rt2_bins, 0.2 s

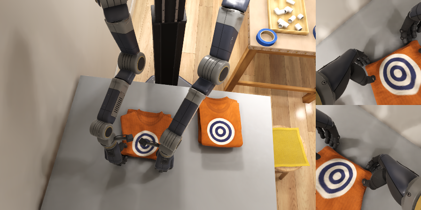R 484 -251 817, -30 27 -91, 93 -13 -35, 37, tips 15 21 124, 21 73 125, 4 72 125, -13 72 122, -28 74 109. L 517 -95 817, -39 -4 -92, -90 20 38, 48, tips 15 -15 124, 21 -78 126, 4 -78 125, -12 -77 122, -27 -79 110. Base. Camera 709 -101 1890, -39 2 -92, 7 100 -1

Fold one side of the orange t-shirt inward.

0 129 128 133 128 128 128 162 128 128 128 128 128 128 128 128 128 128 128 128 128 128 128 129 128 133 128 128 128 131 128 128 128 128 128 128 128 128 128 128 128 128 128 128 128 128 128 128
